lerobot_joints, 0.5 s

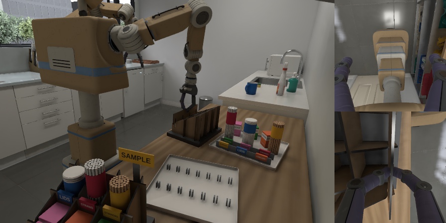R joints -48 133 6 116 -30 8 60, 309 -414 963, 1 9 -100, 14 99 9, 0, tips 0 -6 145, 0 8 146. L joints 129 -13 -106 78 -74 42 -89, 348 -5 1175, 0 0 -100, 0 -100 0, 126, tips 0 75 146, 0 -74 147. Torso joints 605. Base. Camera -652 -870 1309, 81 49 -32, 52 -85 3
{"right_j1.pos": -48.1, "right_j2.pos": 133.1, "right_j3.pos": 5.6, "right_j4.pos": 116.3, "right_j5.pos": -29.6, "right_j6.pos": 8.3, "right_j7.pos": 59.9, "right_grip.pos": 0, "right_thumb_x.pos": 0.0, "right_thumb_y.pos": -5.7, "right_thumb_z.pos": 145.1, "right_index_x.pos": 0.0, "right_index_y.pos": 7.7, "right_index_z.pos": 146.0, "left_j1.pos": 129.0, "left_j2.pos": -12.5, "left_j3.pos": -105.5, "left_j4.pos": 78.1, "left_j5.pos": -73.9, "left_j6.pos": 41.8, "left_j7.pos": -88.6, "left_grip.pos": 100, "left_thumb_x.pos": 0.0, "left_thumb_y.pos": 74.6, "left_thumb_z.pos": 146.0, "left_index_x.pos": 0.0, "left_index_y.pos": -74.0, "left_index_z.pos": 146.6, "t1.pos": 604.5, "forward.pos": 0.0, "left.pos": 0.0, "turn_left.pos": 0.0}

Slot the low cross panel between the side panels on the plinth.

{"right_j1.pos": -56.3, "right_j2.pos": 133.0, "right_j3.pos": 7.8, "right_j4.pos": 113.0, "right_j5.pos": -26.5, "right_j6.pos": 5.3, "right_j7.pos": 58.9, "right_grip.pos": 0, "right_thumb_x.pos": 0.0, "right_thumb_y.pos": 21.8, "right_thumb_z.pos": 126.2, "right_index_x.pos": 0.0, "right_index_y.pos": -34.2, "right_index_z.pos": 114.0, "left_j1.pos": 129.0, "left_j2.pos": -12.6, "left_j3.pos": -105.6, "left_j4.pos": 77.9, "left_j5.pos": -73.9, "left_j6.pos": 41.9, "left_j7.pos": -88.7, "left_grip.pos": 100, "left_thumb_x.pos": 0.0, "left_thumb_y.pos": 74.6, "left_thumb_z.pos": 146.0, "left_index_x.pos": 0.0, "left_index_y.pos": -74.0, "left_index_z.pos": 146.6, "t1.pos": 604.4, "forward.pos": -0.1, "left.pos": 0.1, "turn_left.pos": 0.0}
